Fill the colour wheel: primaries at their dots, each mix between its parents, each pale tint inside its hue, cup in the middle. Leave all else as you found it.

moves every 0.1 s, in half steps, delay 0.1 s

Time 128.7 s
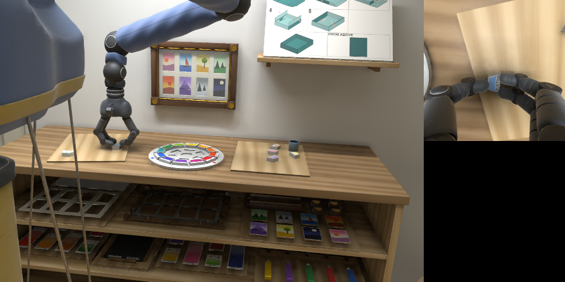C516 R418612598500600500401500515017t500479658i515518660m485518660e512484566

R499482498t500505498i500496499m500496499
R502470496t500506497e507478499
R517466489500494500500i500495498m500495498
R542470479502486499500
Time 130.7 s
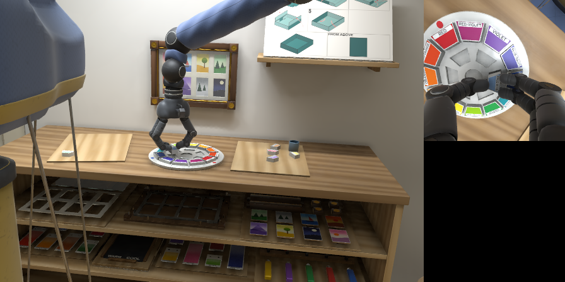C516 R470606576500600500407500463017t500479659i515518660m485518660e554472529

hold
R496504498
R496512498500498500500e498506501
R497514497e498506501
R499512498e502504499
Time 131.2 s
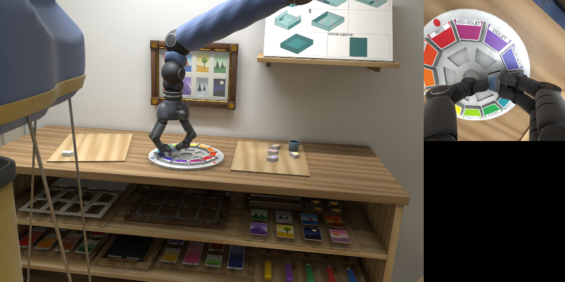C516 R470609576500600499407500462017t500479659i515518660m485518660e553472530

R497510500
R497506500t500505498i500496498m500496498
R497502497t500502499i500498499m500498499
Rt500499500i500501500m500501500
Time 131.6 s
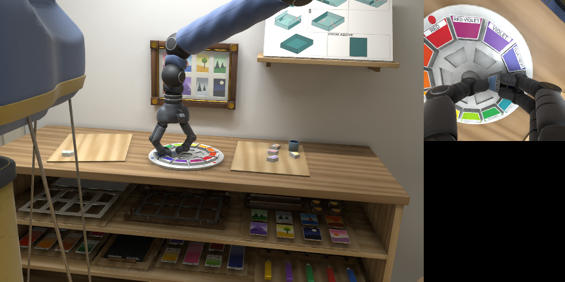C516 R470611576500600500407499462017t500479659i515518660m485518660e553473530

R499498498t500498500i500502500m500503500
Rt500496500i500504500m500504500
Rt500497500
hold
